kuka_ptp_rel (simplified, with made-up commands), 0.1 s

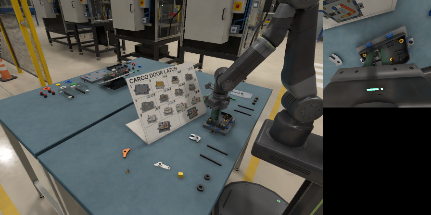R joints -31 29 117 0 35 50, 373 113 39, 0 0 -100, -34 -94 0, 19. Torso joints 487. Base. Camera 141 887 553, 51 -69 -52, -80 -60 2

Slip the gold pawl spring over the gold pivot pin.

PTP_REL {A1 0.01, A2 -2.00, A3 -0.40, A4 -0.02, A5 2.38, A6 0.01}
